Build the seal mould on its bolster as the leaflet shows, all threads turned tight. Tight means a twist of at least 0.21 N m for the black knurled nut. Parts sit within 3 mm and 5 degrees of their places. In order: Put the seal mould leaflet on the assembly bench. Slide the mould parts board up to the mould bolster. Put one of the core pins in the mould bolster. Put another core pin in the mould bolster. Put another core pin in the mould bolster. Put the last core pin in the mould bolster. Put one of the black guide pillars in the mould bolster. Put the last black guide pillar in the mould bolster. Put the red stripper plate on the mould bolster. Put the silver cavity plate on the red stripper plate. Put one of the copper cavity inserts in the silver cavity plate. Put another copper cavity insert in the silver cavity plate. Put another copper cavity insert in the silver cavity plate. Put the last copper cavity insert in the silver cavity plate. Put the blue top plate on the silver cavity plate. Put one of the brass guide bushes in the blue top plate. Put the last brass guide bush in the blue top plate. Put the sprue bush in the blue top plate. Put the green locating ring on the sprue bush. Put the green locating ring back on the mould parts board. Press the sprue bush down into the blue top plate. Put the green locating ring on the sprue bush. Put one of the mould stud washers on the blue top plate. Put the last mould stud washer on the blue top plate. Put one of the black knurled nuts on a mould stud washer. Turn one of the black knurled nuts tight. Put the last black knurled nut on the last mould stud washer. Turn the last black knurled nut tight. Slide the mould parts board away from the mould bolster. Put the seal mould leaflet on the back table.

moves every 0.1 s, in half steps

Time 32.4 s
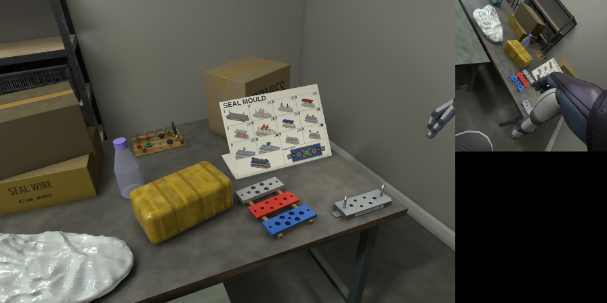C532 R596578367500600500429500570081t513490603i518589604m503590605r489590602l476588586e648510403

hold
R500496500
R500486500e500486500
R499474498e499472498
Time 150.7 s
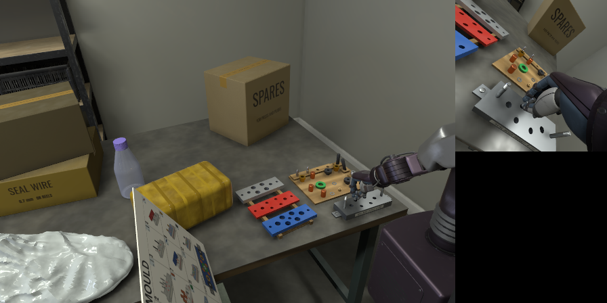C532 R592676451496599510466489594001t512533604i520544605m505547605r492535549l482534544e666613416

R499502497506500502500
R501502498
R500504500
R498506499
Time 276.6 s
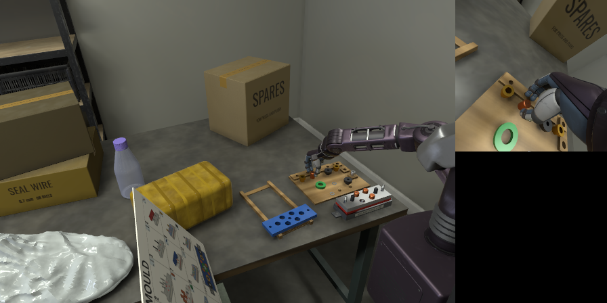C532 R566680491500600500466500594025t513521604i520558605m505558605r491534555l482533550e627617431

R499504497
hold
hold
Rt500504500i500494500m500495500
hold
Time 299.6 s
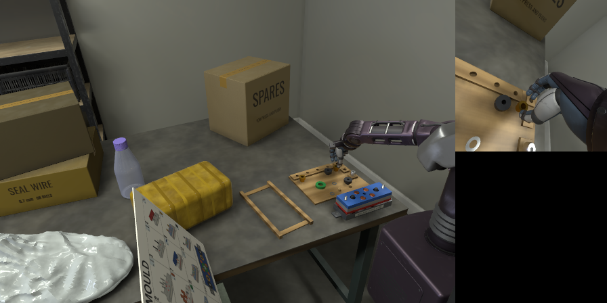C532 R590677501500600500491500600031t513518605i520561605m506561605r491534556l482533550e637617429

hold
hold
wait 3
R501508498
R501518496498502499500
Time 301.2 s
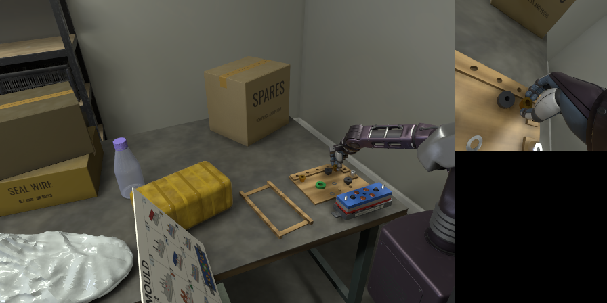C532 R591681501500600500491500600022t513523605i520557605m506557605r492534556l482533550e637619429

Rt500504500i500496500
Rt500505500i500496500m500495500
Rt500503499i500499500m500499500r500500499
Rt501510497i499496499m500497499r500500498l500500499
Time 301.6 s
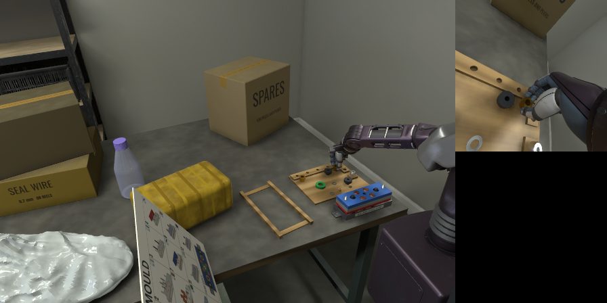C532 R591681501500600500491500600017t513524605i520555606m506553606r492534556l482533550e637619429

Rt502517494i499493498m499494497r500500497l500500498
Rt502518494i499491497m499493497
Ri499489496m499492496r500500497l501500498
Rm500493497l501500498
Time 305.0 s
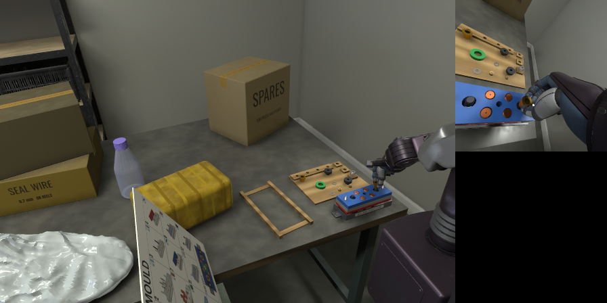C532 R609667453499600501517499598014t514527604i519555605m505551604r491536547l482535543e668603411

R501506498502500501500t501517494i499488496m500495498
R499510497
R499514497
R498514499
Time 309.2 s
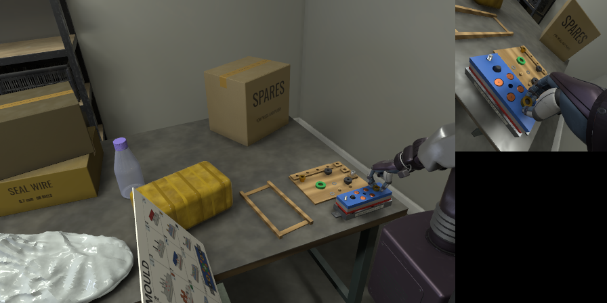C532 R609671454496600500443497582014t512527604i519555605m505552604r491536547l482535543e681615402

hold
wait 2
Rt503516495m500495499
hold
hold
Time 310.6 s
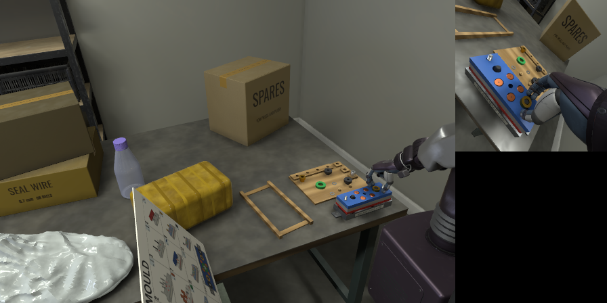C532 R609671454496600500443498582031t512519604i519563606m505561605r492535549l482534545e681615402

Rl500500503
Rt500496501r500500503
Ri500499500r500500503l500500503
Rt500507499i500496499m500496499r500500502l501499501
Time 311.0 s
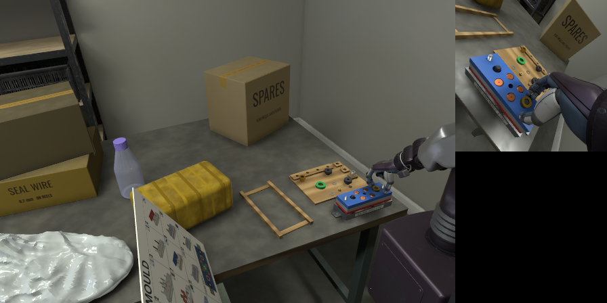C532 R609671454496600500443498582034t513515604i519561606m505561605r492534554l482534549e681615402

Rt501515497i500492498m500493498r500500499l501500499
R498500499t501519496i500492498m500492498
R492482504t500496501i500504501m500503501r500500501l500500501
R482464511i500506501l500499502
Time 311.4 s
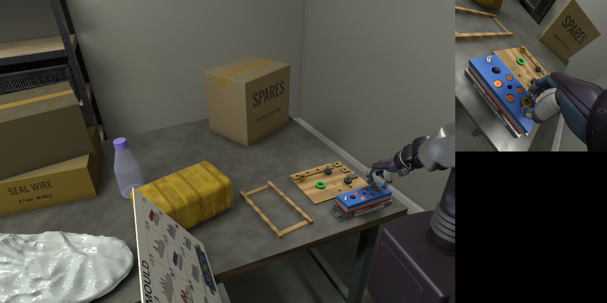C532 R608670454496600500443498582022t513523603i520558605m505557604r492534554l482533549e681615402

R451468528501506498500t500489503i500506501
R421488547501512498500t500496501i500502500
R403506558501516498500e405472576
R400514559501516498500i500499500
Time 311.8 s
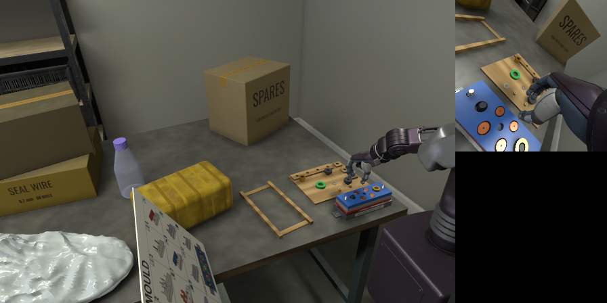C532 R592668464497600500450499587032t513517605i520562605m505561605r492534555l482533550e667609413

R403516558501514498500t500501500
R403518558501514498500
R403518558501514498500
R403518558501514498500
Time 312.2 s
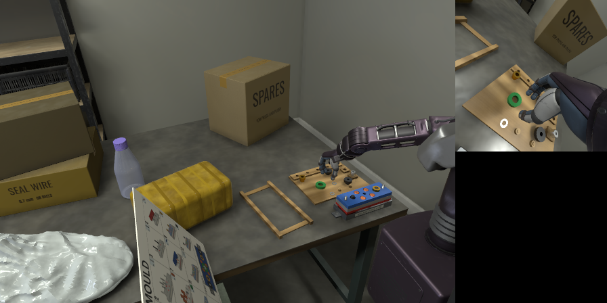C532 R573672477499600499459500591031t513517605i520561605m505561605r492534555l482533550e645610426

R408518556501514498500e385516529
R416518550503512499500
R440516535503510499500
R464516520
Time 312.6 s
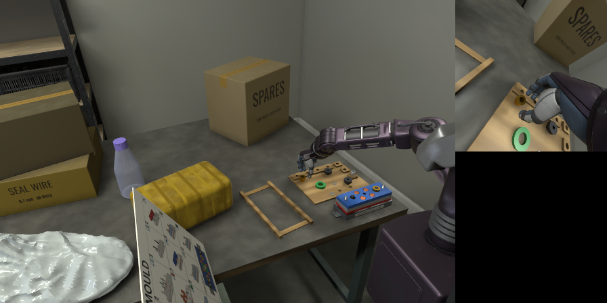C532 R558675485500600499465501594031t513517605i520561605m505561605r492534555l482533550e624614430

R486512510
R492506504
R497502501
R498500499
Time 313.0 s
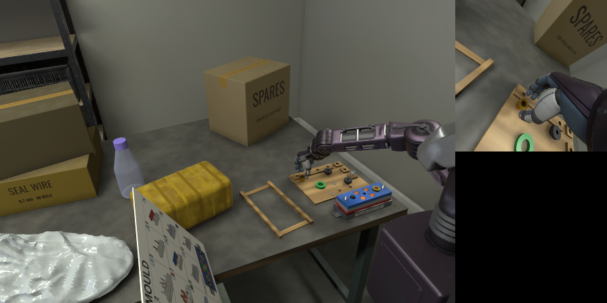C532 R556677487500600500466500594031t513517605i520561605m505561605r492534555l482533550e621616430

hold
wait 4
R497508501
R497518503
R496520501
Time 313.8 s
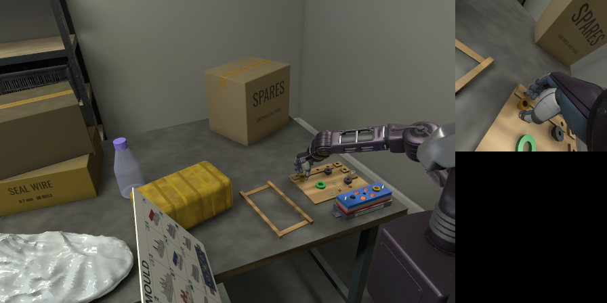C532 R556679487500600500466500594031t513517605i520561605m505561605r492534555l482533550e620617431

R498516499
R499508497
hold
hold
Rt500506500i500495500m500495500
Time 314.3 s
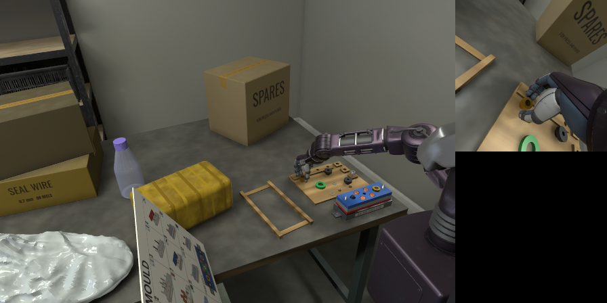C532 R556681487500600500466500594031t513517605i520561605m505561605r492534555l482533550e620618431

hold
Rt500506500i500494500m500495500
Rt500505500i500494500m500495500
Rt500506500i500494500m500495500
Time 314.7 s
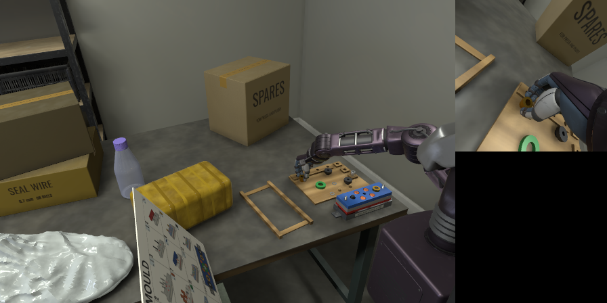C532 R556681487500600500466500594019t513524605i520555606m505555605r492534555l482533550e620618431

Rt500501500i500499500m500495500
Rt500505498i500497499m500499499
Rt501512496i499494498m500497498r500500499l500500499
Rt502519494i499490497m500495497r500500497l501500498
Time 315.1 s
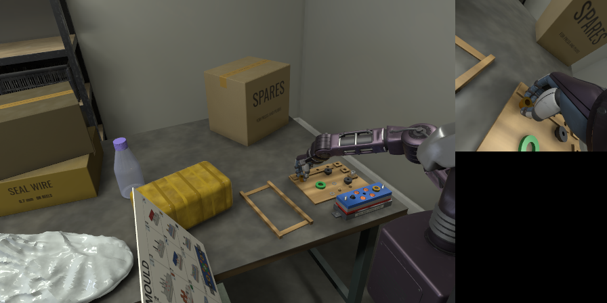C532 R556681487500600500466500594016t513525605i520554606m505552605r492534555l482533550e620618431

Rt502520493i498489496m500493497
Rl501500498
Rt503518494m499493497r500500498l501500498
Rr500500498
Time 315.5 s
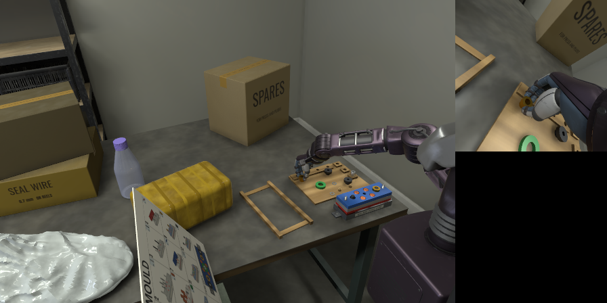C532 R556681487500600500466500594014t512527604i520554606m505552605r492534552l483533547e620618431

Ri498488496r500500498l500500498
hold
Rm500494498r500500498l500500498
R503492492500502500500
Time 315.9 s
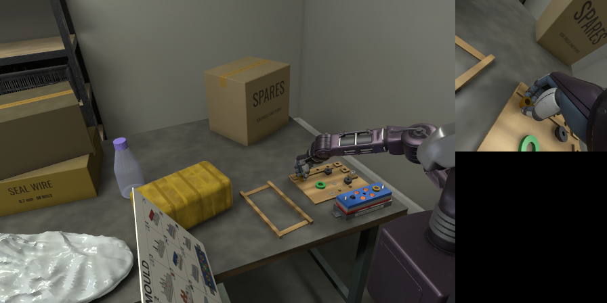C532 R556681487500600500466500594014t512526604i520554605m505551604r492534550l482533545e620618431

R510480482500504500500
R527468463500506500500r500501498l500501499
R547466436500512500500e561450487
R561468417500514500500
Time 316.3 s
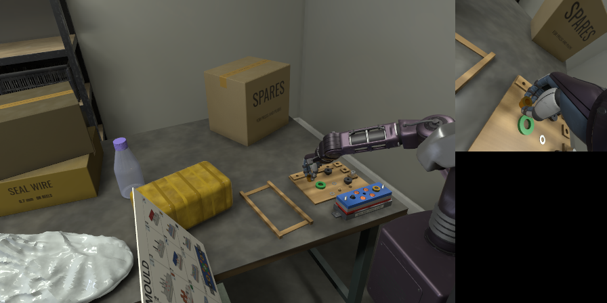C532 R561676480500600500471500596014t512526604i520554605m505551605r492535548l482534544e627612430

R566468408500516500500
R566468408498516499500
R567466406499518497500e567460470
R564468410499516497500e561462468
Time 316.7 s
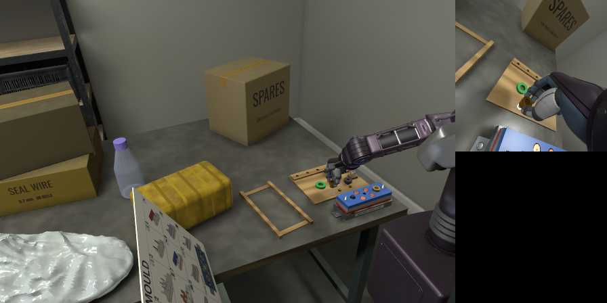C532 R577669459500600501484499599014t512526604i520554605m505551605r492535548l482534543e643604424

R560470415498516499500e558470467
R551480430498512499500
R535494451498508499500
R518502472499504497500
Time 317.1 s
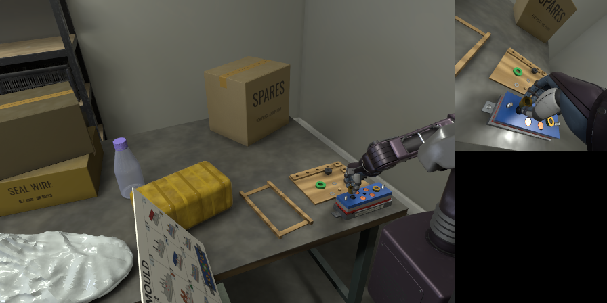C532 R587666447499600500491500600014t512526604i520554605m505551605r492535548l482534543e653600419

R506502487
hold
hold
hold
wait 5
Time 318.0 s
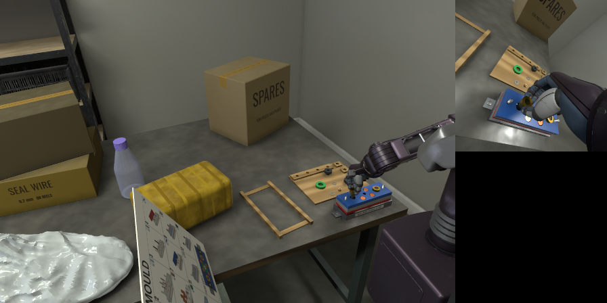C532 R587666446500600500491500600014t512526604i520554605m505551605r492535548l482534543e654600418

R500500500501502503500
R501502498
R501502498503500503500
R501502498503498503500
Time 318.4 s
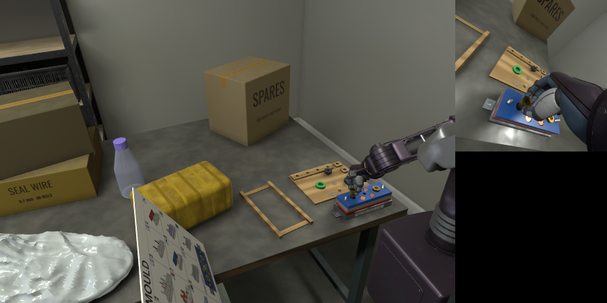C532 R587666446498600501492498600014t512526604i520554605m505551605r492535548l482534543e654600418

R501504498503500503500
R499504497
R499506497
R499510497t504518494i498487496r499501499l500501499
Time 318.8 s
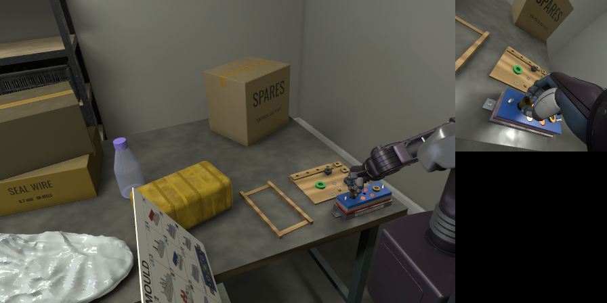C532 R587668446497600502492497600014t512526604i520554606m505551605r492535548l482534543e655602418

R499514497
R499514497
R498510499
hold
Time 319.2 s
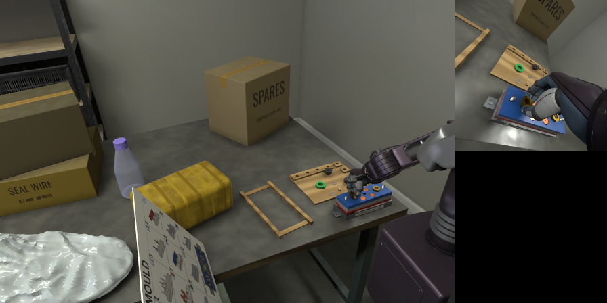C532 R588670446497600502492497600014t513526604i521554606m505551604r491536547l482535543e655603419

hold
hold
R499502497
R499506497
R499508497
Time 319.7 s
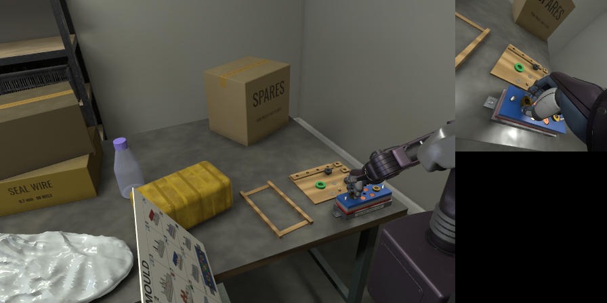C532 R588671446497600502492497600014t513526604i521554606m505551605r491536547l482535543e655604420

R498508499
hold
hold
hold
Rt502514496i498490497m500496499
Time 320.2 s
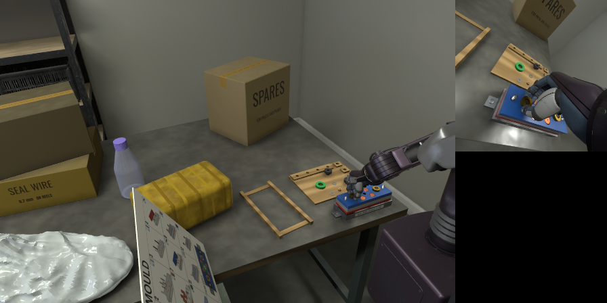C532 R588671446497600502492498600014t513526604i521554606m505551605r491536547l482535543e655604420

Rt501505499i499496499m500499500
Rt500499500i500501500m500501500
R499500497t500497500i500503500m500503500
Rt500495500i500505500m500505500
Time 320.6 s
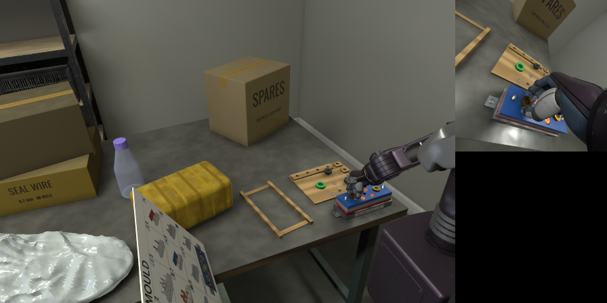C532 R588671446497600502492498600018t513525604i521557606m505554605r491536547l482535543e655604420

Rt500491500i500507499m500509500r500500503l500500502
R498500499t500490500i500505499m500507500r500499503l500499503
Rt500491500i499502500r500499506l501498505
Rt499494500r500500504l500499503
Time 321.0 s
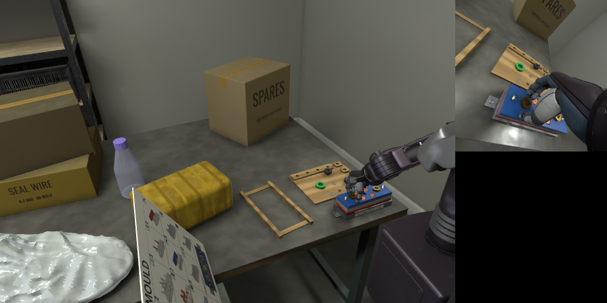C532 R587671446497600502492498600033t513516604i520562605m505561605r491534550l482534546e655604420

Rr500500503
Rt500498500i500499500r500500502l500500501
Rl501500501
Rt500501500l501500501
Rr500500501l500500501
Rt500502500l500500501
Rt500502500l500500501
Rt500503500r500499501
Rl501500501
R498502499
Rt500502500
hold
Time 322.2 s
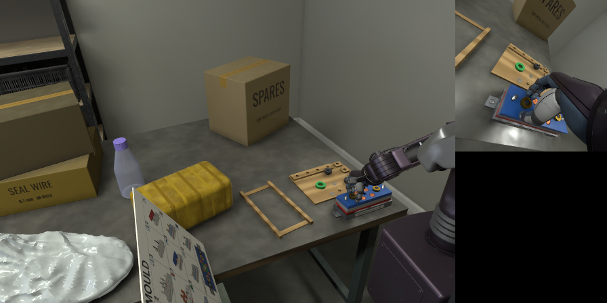C532 R587671446497600502492498600032t512517604i520561606m505561605r491534556l482533550e655604420

hold
R501488509500498500500
R504474518500494500500i500499500e515484486
R509476530501482498500m501499500e525490483
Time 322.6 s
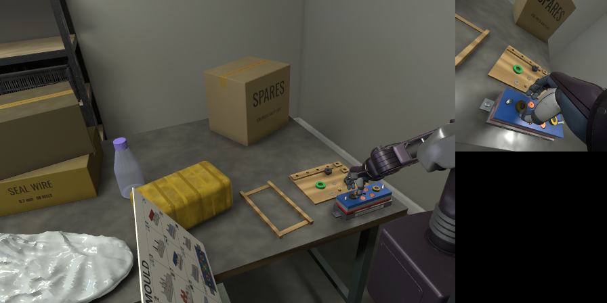C532 R588668449497600502489498599030t512518604i520561606m505561605r491534556l482533550e656603419

R512490540501468498500m501500500e533506484
R519502551501462498500m500499500e537512483
R520504555500462500500i500499500
R518504559501462498500
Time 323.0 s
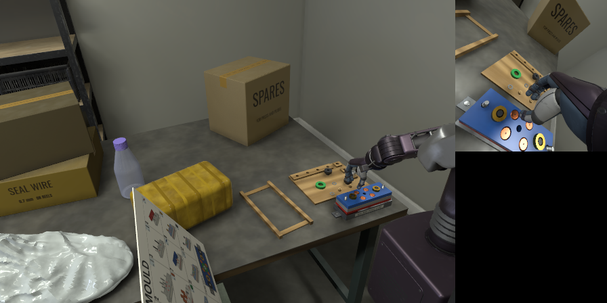C532 R592668459498600501463498593029t512518604i520560606m505560605r491534556l482533550e662604415

R518506559501462498500
R520508559501462498500t500501500m500499500e512528502
R521506558501462498500i500499500m501500500e509532505
R520506559501460498500t500505499i500497499m500498499r500500499
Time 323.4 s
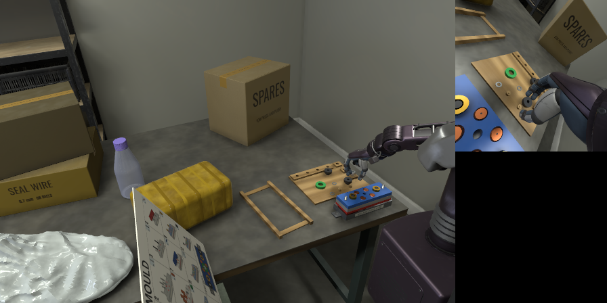C532 R596670472499600500440499580028t513519604i520559606m505560605r491534556l482533550e664609416

R518506559501460498500t500501500i500499500m500500501r500501500
R518506559503460499500i500501500m500499500r500501500
R518506554503462499500i500501500m500501500r501500500
R516508546501464498500m500499500r500499500
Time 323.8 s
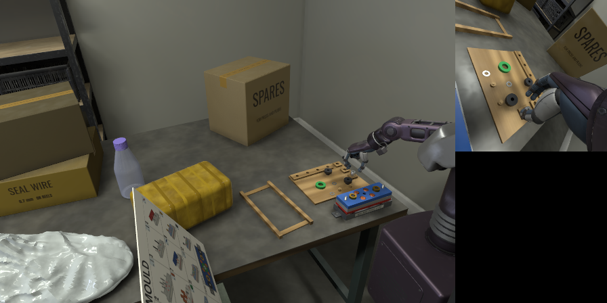C532 R600672484499600500421500561026t512520604i520559605m505559605r492534556l482533550e661616419

R511510535501468498500
R506516525503480499500
R504520514503492499500
R502516507
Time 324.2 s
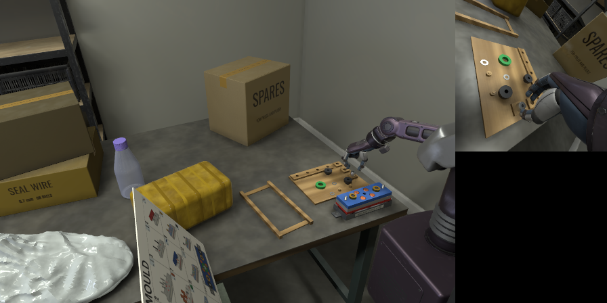C532 R602675489500600500414500550026t512520604i520558605m505559605r492533556l482533550e657622423

R501508503500500500500r500501500
hold
hold
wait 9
R497508495
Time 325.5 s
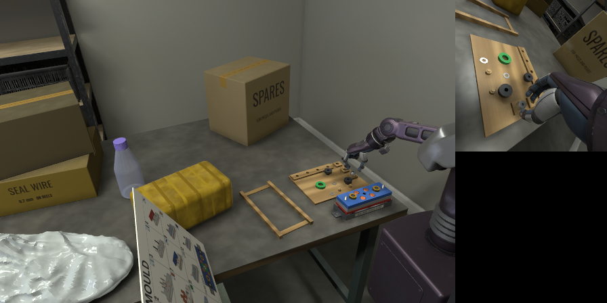C532 R602676489500600500414500551026t512520604i520558605m505559605r492534556l482533550e657623423

R498516493
R498518493
R499514497
R499508497
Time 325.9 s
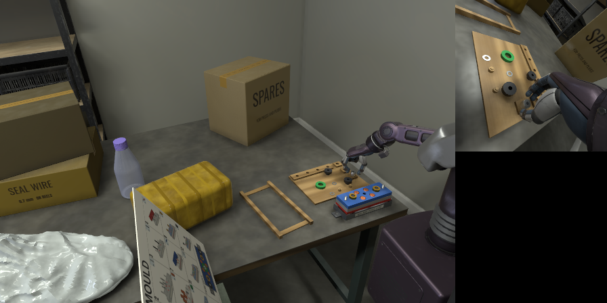C532 R602679489500600500414500551026t512520604i520558605m505559605r492534556l482533550e657625423

hold
hold
hold
Rt500504500i500496500m500495500
hold
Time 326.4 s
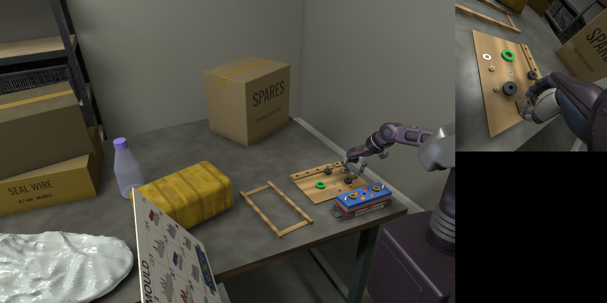C532 R602680489500600500414500551022t513522604i520557605m505556605r492534556l482533550e657625423

Rt500504500i500496500m500495500
Rt500504500i500496500m500495500
Ri500496500m500495500
Rt500504500i500495500m500495500
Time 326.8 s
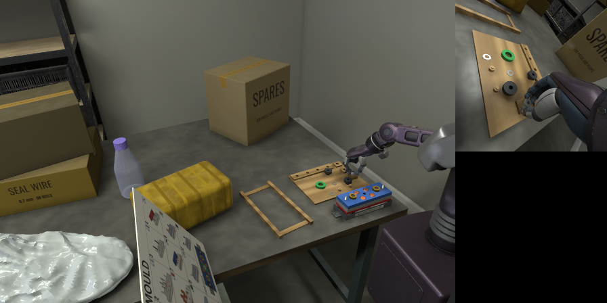C532 R602680489500600500414500551014t513525604i520552605m505551606r492534556l482533550e657625423

Rt500499500i500495500m500499500
Rt500504499i500499500m500498499
Rt501511496i499497498m500495497r500500498l500500498
Rt502517494i499495497m499493496
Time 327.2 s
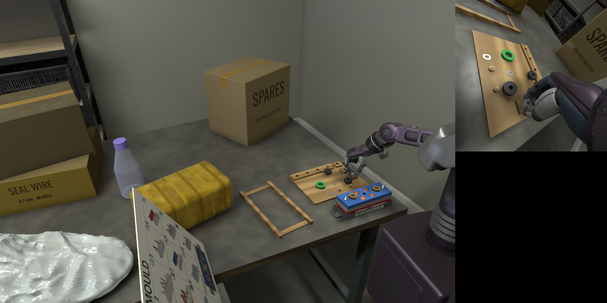C532 R602680489500600500414500551011t513526604i520551605m505550605r492534555l482533549e657625423

Rt501512496i499495498m500494497r500500497
Ri499494498l501500498
Rr500500498
Rr500500498l501500498
hold
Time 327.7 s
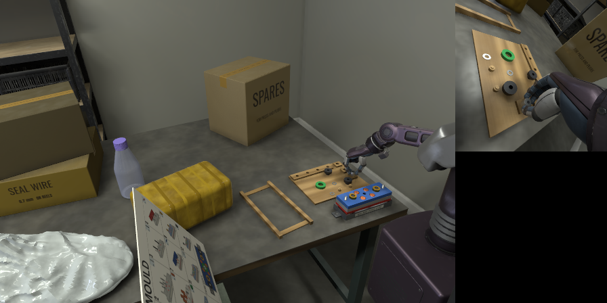C532 R602680489500600500414500551011t513527604i520551605m506550605r492534551l483533546e657625423

Rt501512497i498493498r500500498l500500498
R499486497m499493497r500500498l500500498
R497474495t501513496r500500498
R496466486500504500500r500501498l500501498e512472489
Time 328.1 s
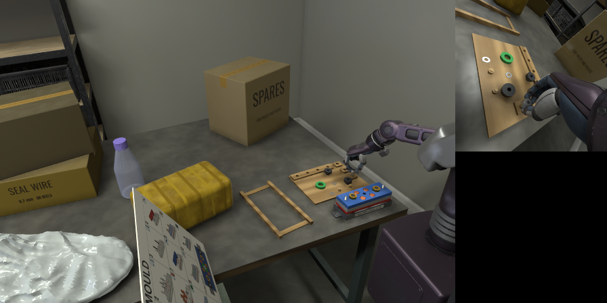C532 R602677488500600500414500551011t513527604i520551605m505549605r492534549l482533544e657624423

R496464473500510500500
R496466456500522500500
R492472441500532500500t501514495i499492497r500501499l500501499
R491478432500536500500t501515495i499491497m500492497
